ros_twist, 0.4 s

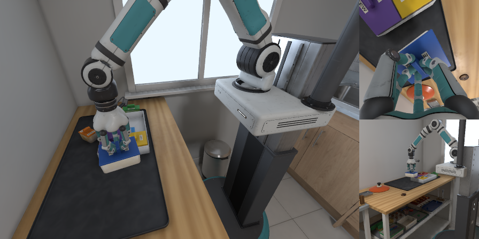R 591 96 1048, 0 1 -100, -21 98 1, 24, tips 0 -28 145, 11 -3 146, 11 11 144, -12 11 144, -11 -4 146. Base. Camera 476 544 1428, -18 -82 -55, -98 21 1

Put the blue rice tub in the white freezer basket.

twist: {linear: {x: -0.013, y: -0.223, z: 0.001}, angular: {x: 0.00, y: 0.01, z: -0.09}}
gripper: {position: 0.009}
thumb: {thumb_x: 0.000, thumb_y: 0.000, thumb_z: 0.000}
index: {index_x: 0.000, index_y: 0.000, index_z: 0.000}
middle: {middle_x: 0.000, middle_y: 0.000, middle_z: 0.000}
ring: {ring_x: 0.000, ring_y: 0.000, ring_z: 0.000}
little: {little_x: 0.000, little_y: 0.000, little_z: 0.000}
cmd_vel: {linear: {x: 0.000, y: 0.000}, angular: {z: 0.000}}
